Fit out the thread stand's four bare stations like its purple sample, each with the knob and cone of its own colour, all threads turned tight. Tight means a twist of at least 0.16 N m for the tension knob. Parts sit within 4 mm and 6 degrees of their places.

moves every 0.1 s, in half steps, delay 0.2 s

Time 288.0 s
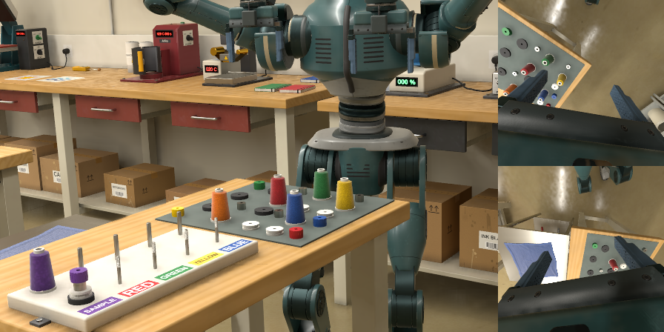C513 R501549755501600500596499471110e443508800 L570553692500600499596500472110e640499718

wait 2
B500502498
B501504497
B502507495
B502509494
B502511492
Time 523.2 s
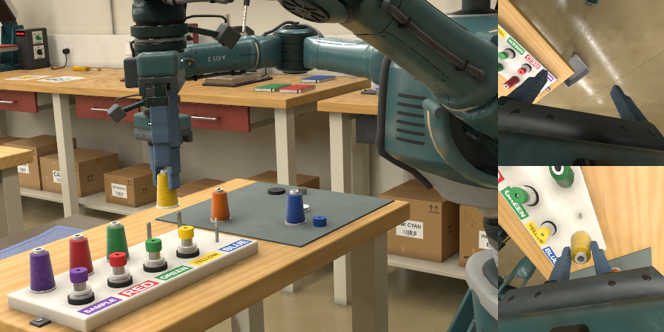C513 R457590608501600499431501572034e519535649 L471553502499600500501500400110e517499442

R495516499
hold
hold
hold
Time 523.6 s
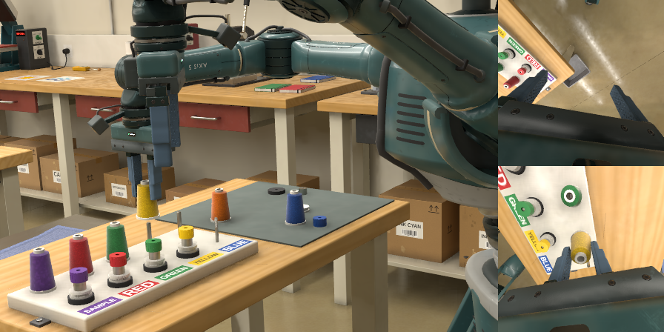C513 R450593604500600500421500562034e513536643 L471553502499600500501500400110e517499442

R500504500
R501510502
R501512502
R500512500
R500514500
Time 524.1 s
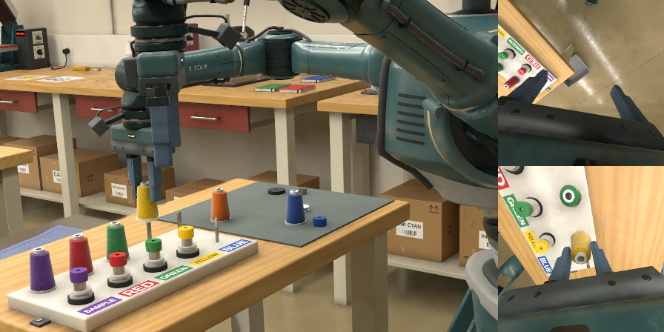C513 R450594604500600500422500562034e513537644 L471553502499600500501500400110e517499442

R500518500
R500526500
R500534500
R500536500
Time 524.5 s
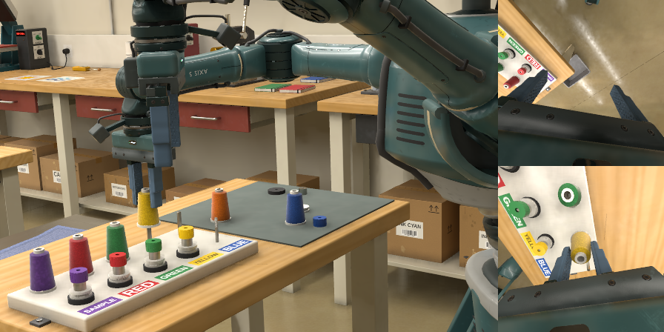C513 R450597604500600500422500562034e513538644 L471553502499600500501500400110e517499442

R500534500
R500524500
R500518500
R499508498
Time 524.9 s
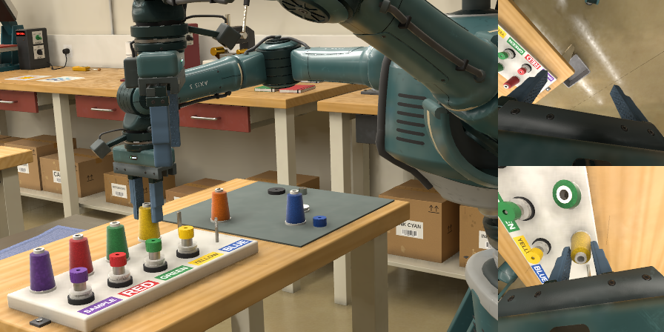C513 R450604604500600500422500562034e513541643 L471553502499600500501500400110e517499442

R500506500500500500510
R500502500
hold
hold
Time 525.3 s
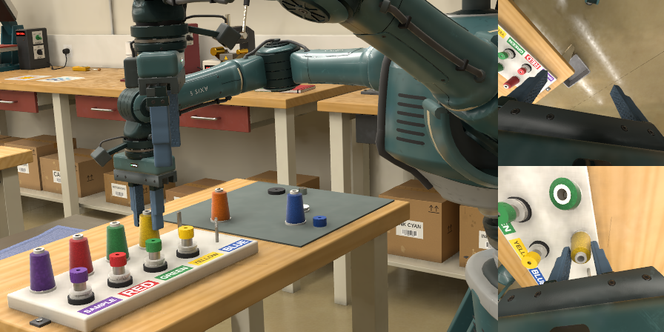C513 R450606604500600500422500562039e513542643 L471553502499600500501500400110e517499442

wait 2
R500480500
R501460502
R507440512500498500500
R516438528500496500500
